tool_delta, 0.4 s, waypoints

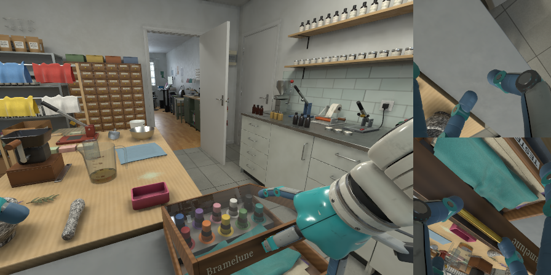R 129 240 233, -26 84 48, -91 -3 -42, 54, tips 0 -34 123, 75 0 122, 0 34 123, -75 0 122. L -254 124 98, 0 100 0, 47 0 -88, 20, tips 0 17 123, 90 0 114, 0 -16 123, -96 0 108. Base. Head -12 17. Camera 1283, 0 30 95, 100 0 0

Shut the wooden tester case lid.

R524499514500498500485t500515495i500500500m500473489r500500500 L500501500500500500499i504500497m500500500r500500500 B500500500
